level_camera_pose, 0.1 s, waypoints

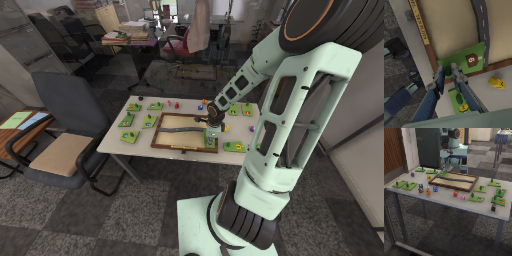R 100 625 421, -1 99 11, 10 -11 99, 18. Base. Camera 1412, 0 77 64, 100 0 0
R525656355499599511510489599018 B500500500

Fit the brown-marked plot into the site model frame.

R525656354499600509510491599010
